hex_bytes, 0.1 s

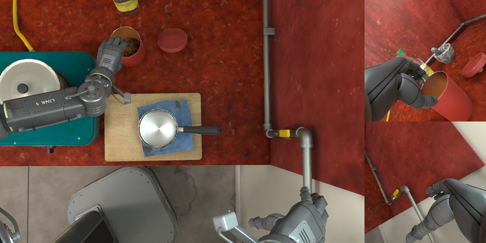R 164 503 -118, 0 100 0, 88 0 47, 81, tips 13 -10 103, 18 89 104, 3 90 105, -11 90 102, -24 88 86. L -166 906 234, 9 93 35, -21 36 -91, 36, tips 13 -15 105, 18 -64 105, 3 -64 105, -11 -64 102, -24 -66 92. Camera 1700, 1 100 4, 100 -1 0

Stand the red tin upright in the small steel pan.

8008008008008008000008008008008008008008008008008008008008008008008008008008008008008C6800800800800800800800800800800800800800800800
